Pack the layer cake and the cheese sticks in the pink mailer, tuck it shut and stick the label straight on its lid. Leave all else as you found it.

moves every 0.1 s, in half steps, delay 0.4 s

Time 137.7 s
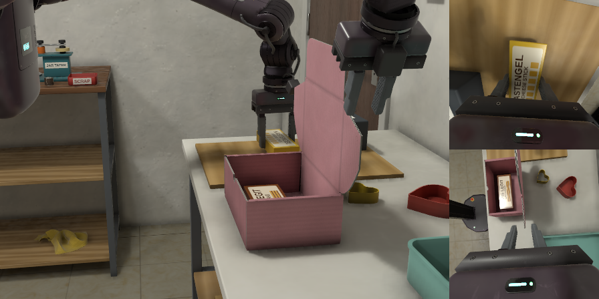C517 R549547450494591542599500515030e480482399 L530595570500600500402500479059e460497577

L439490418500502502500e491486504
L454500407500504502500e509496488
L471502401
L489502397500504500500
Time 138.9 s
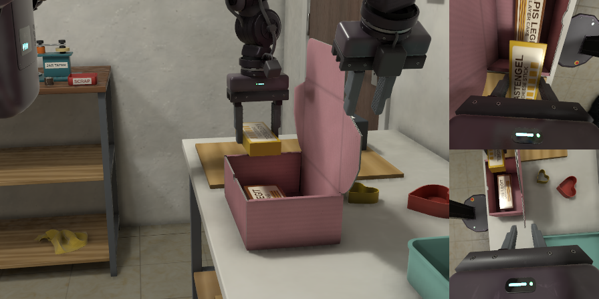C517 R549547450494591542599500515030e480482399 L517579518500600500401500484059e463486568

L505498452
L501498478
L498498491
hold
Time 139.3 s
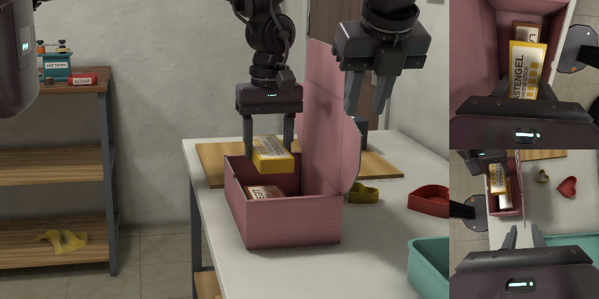C517 R549547449494591542599500515030e480482399 L520580495500600500401500485059e470488549

L498498502
hold
hold
hold
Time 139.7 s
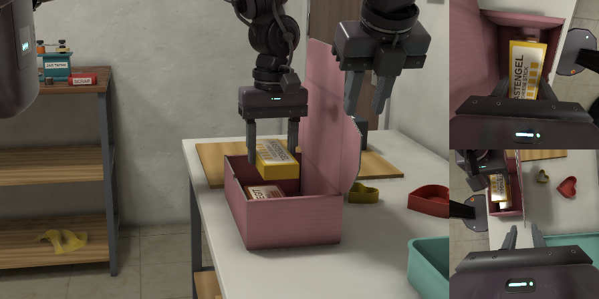C517 R549547450494591542599500515030e480482399 L521580490500600500401500485059e471489542

hold
L497498505
hold
hold
hold
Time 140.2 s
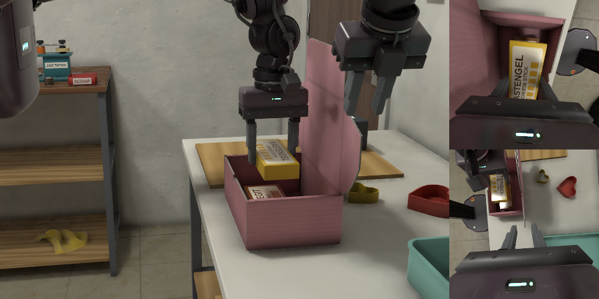C517 R549547449494591542599500515030e480482399 L521580490500600500401500485059e471489542

L495522503
L495546503
L498562502
L498562500
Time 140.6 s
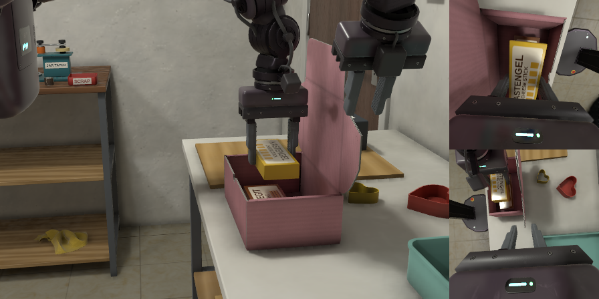C517 R549547449494591542599500515030e480482399 L521580491500600500401500485059e471489542

L496548501
L495528503
L498512502
hold
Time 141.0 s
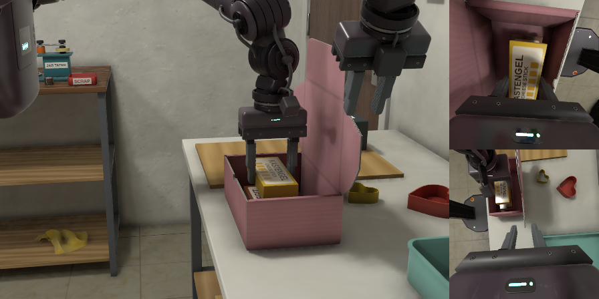C517 R549547449494591542599500515030e480482399 L521591491500600500401500485059e472494541

hold
hold
L498500502500500500510
hold
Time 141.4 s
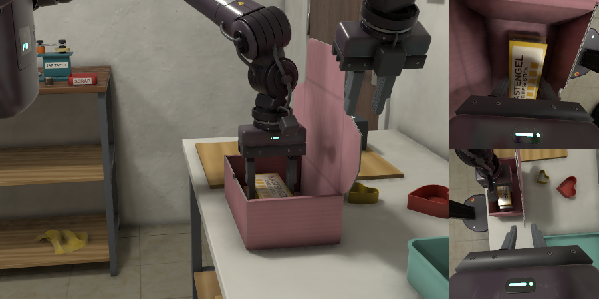C517 R549547449494591542599500515030e480482399 L521597491500600500401500485059e472498541

L495498503
hold
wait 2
L496484501
L496460501
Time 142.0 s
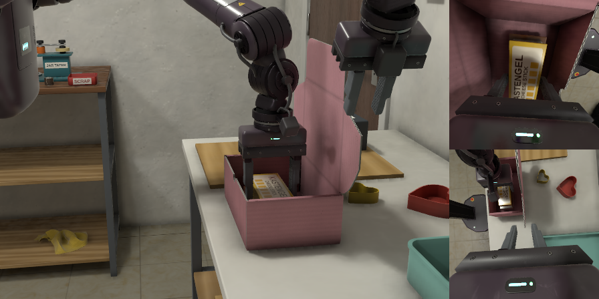C517 R549547449494591542599500515030e480482399 L521597491500600500401500485069e473498540

L495434503
L492412508
L489406522498500500500e484440525
L488410542494500501500e476432544
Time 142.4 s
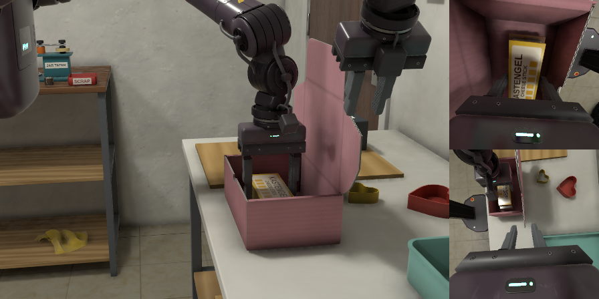C517 R549547449494591542599500515030e480482399 L521594491500600500401500485069e472498541

L488422561488500499500e469446571
L485436575482500498500e462466594
L485446583478500497500e455484605
L485448583476500497500
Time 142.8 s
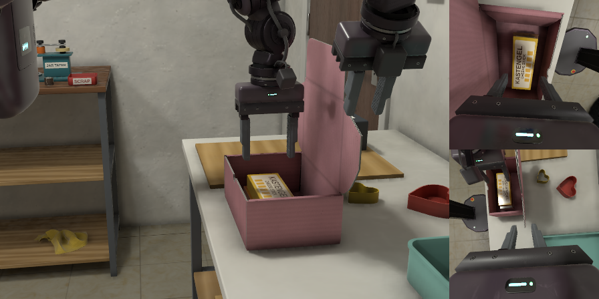C517 R549547449494591542599500515030e480482399 L520576494501600499401501485069e470487545

L488448581476500497500
L491446582476500497500
L504450579476500499500
L525456578476500499500
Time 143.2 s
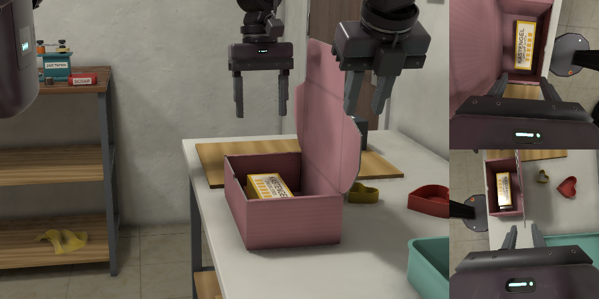C517 R549547450494591542599500515030e480482399 L517562510503599485401500485069e461478566

L550466567482500498500
L572478551486500497500
L573490531492500498500
L556496515
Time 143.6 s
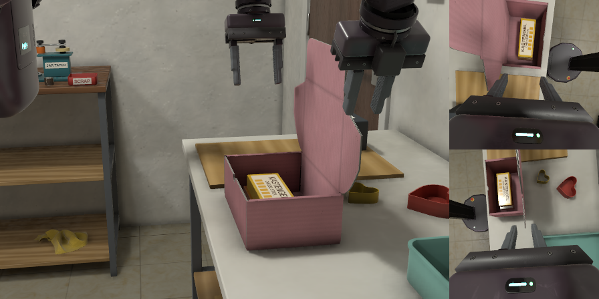C517 R549547450494591542599500515030e480482399 L517551528505594466401500485069e447478585

L534498506
L514498503
hold
L498500502
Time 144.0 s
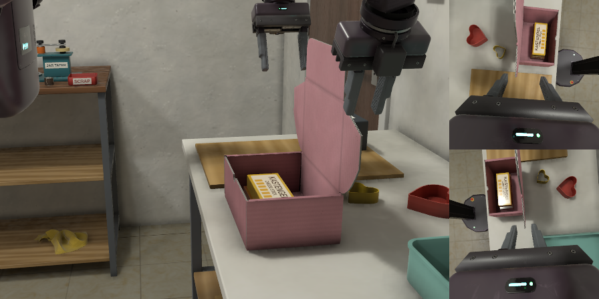C517 R549547450494591541599500515030e480482399 L532547538506590458401500485069e450479583

hold
hold
hold
hold
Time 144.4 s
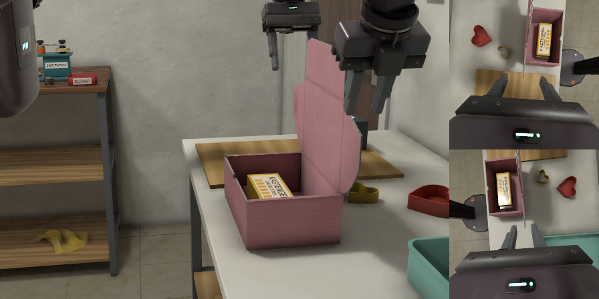C517 R549547450494591542599500515030e480482399 L536547539506591458401500485069e454478578

L494498499
L495498497
hold
L497500497
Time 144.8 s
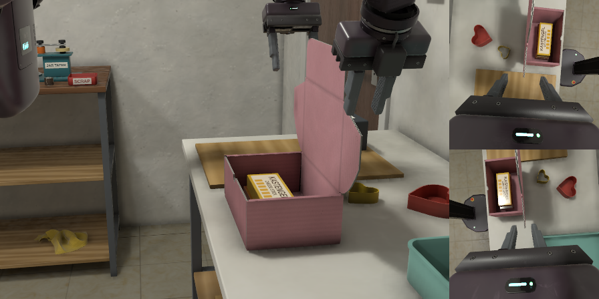C517 R549547450494591542599500515030e480482399 L536547539506591458401500485069e454478578

hold
hold
R494518507 L498516491500500500461
R494536517e505510505 L500536484
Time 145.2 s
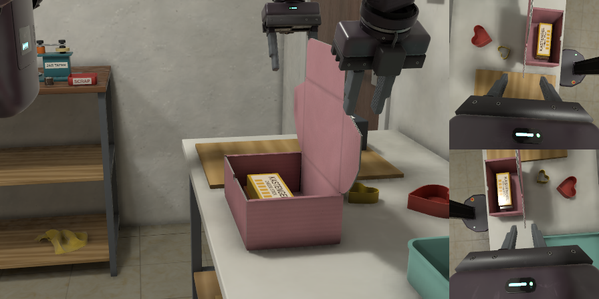C517 R549547450494591542599500515030e480482399 L536547539507591458401500485069e454478578

R493548521 L501548478
R495550521 L501548476
R494544519 L501542480
R494532515 L498532483
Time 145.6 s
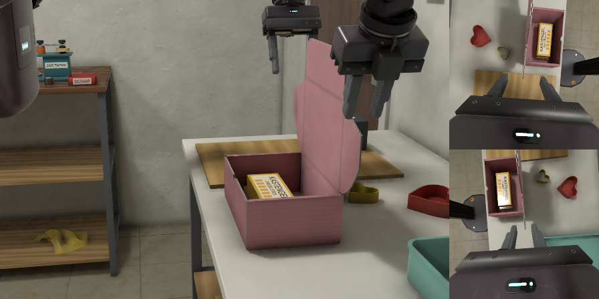C517 R549550451494591541599500515030e480482399 L536550537506591458401500485069e454479578

R494518509 L496518489
R495508503 L497508495
hold
hold
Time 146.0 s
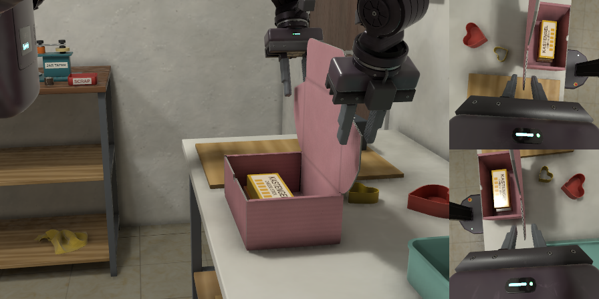C517 R549560455493591541599500515030e481486398 L537560533506591458401500485030e457485578

hold
hold
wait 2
R498498502
hold
